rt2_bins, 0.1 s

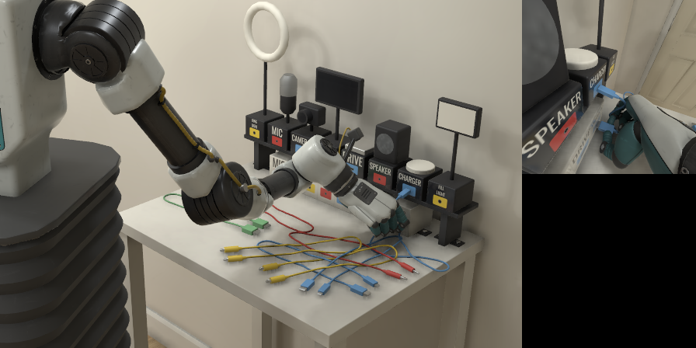R 452 -579 17, 39 -27 -88, -47 -88 6, 4, tips 18 33 107, 19 59 109, 6 45 62, -10 43 56, -22 42 51. Base. Camera -1066 -713 809, 88 24 -41, 26 -96 1

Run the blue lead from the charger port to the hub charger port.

0 128 128 128 128 128 128 255 129 130 126 129 126 126 128 128 128 128 128 128 128 128 128 128 128 128
